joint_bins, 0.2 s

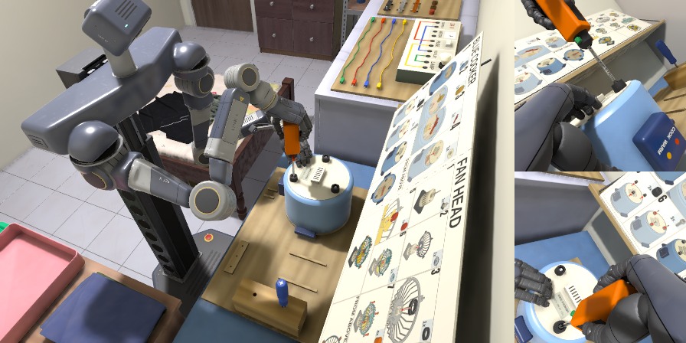R joints -6 85 -53 88 49 -103 45, 451 117 350, 1 1 -100, 87 50 1, 36, tips 15 20 124, 21 71 125, 4 71 125, -12 70 121, -27 66 109. L joints 77 -3 -37 107 80 -87 -75, 429 195 148, 52 -51 -69, -49 49 -72, 84, tips 15 3 124, 21 -96 125, 4 -96 125, -12 -97 122, -27 -96 107. Torso joints 591. Base. Camera 758 -603 1003, -37 60 -71, 90 42 -10

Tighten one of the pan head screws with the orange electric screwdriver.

128 128 128 128 128 128 128 54 128 128 128 128 128 128 128 128 128 128 128 128 128 128 128 128 128 128 128 128 128 128 183 128 128 128 128 128 128 128 128 128 128 128 128 128 128 128 128 128 128 128
